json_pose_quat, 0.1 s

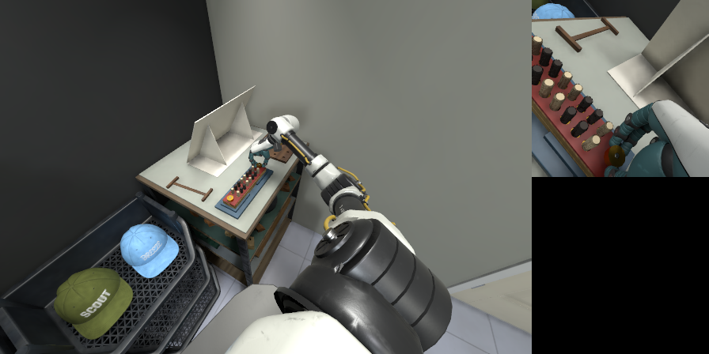R 496 -485 65, -1 0 -100, 84 54 -1, 18, tips 15 30 124, 24 64 125, 6 62 126, -10 41 66, -22 39 60. Base. Head -46 45. Camera 64 -73 603, 48 -50 -72, -72 -70 1
{"arm": {"position": [0.496, -0.485, 0.065], "rotation": [0.002, -0.480, -0.877, 0.003], "gripper": 0.018, "thumb": [0.015, 0.030, 0.124], "index": [0.024, 0.064, 0.125], "middle": [0.006, 0.062, 0.126], "ring": [-0.010, 0.041, 0.066], "little": [-0.022, 0.039, 0.060]}, "base": [0.000, 0.000, 0.000], "head": [-0.800, 0.779]}

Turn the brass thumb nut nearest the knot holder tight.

{"arm": {"position": [0.494, -0.484, 0.066], "rotation": [-0.001, -0.645, -0.764, 0.003], "gripper": 0.001, "thumb": [0.018, 0.052, 0.117], "index": [0.022, 0.053, 0.122], "middle": [0.005, 0.051, 0.121], "ring": [-0.010, 0.041, 0.063], "little": [-0.021, 0.039, 0.057]}}
